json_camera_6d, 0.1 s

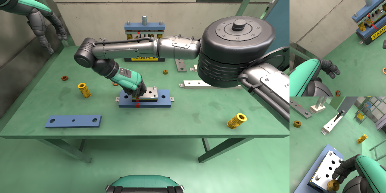R -45 -17 495, 3 60 80, 100 -2 -3, 23, tips 14 29 124, 24 67 126, 6 65 126, -10 43 56, -22 42 51. L -286 -175 391, 0 63 78, 0 78 -63, 71, tips 15 -4 124, 24 -89 125, 6 -89 125, -10 -40 66, -21 -39 59. Base. Head 0 44. Camera 460, 0 -62 -79
{"right": {"position": [-0.045, -0.017, 0.495], "rotation": [0.002, -0.797, 0.604, 0.999, -0.020, -0.029], "gripper": 0.023, "thumb": [0.014, 0.029, 0.124], "index": [0.024, 0.067, 0.126], "middle": [0.006, 0.065, 0.126], "ring": [-0.010, 0.043, 0.056], "little": [-0.022, 0.042, 0.051]}, "left": {"position": [-0.286, -0.175, 0.391], "rotation": [1.000, 0.003, 0.004, 0.000, 0.779, -0.627], "gripper": 0.071, "thumb": [0.015, -0.004, 0.124], "index": [0.024, -0.089, 0.125], "middle": [0.006, -0.089, 0.125], "ring": [-0.010, -0.040, 0.066], "little": [-0.021, -0.039, 0.059]}, "base": [0.000, 0.000, 0.000], "head": [0.001, 0.771]}

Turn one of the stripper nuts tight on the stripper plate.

{"right": {"position": [-0.045, -0.027, 0.481], "rotation": [-0.077, -0.789, 0.609, 0.996, -0.081, 0.020], "gripper": 0.034, "thumb": [0.014, 0.022, 0.124], "index": [0.024, 0.074, 0.125], "middle": [0.006, 0.073, 0.125], "ring": [-0.010, 0.043, 0.059], "little": [-0.022, 0.041, 0.054]}, "left": {"position": [-0.286, -0.175, 0.391], "rotation": [1.000, 0.003, 0.004, 0.000, 0.780, -0.626], "gripper": 0.070, "thumb": [0.015, -0.004, 0.124], "index": [0.024, -0.089, 0.125], "middle": [0.006, -0.089, 0.125], "ring": [-0.010, -0.041, 0.066], "little": [-0.022, -0.039, 0.059]}, "base": [0.000, 0.000, 0.000], "head": [0.001, 0.771]}
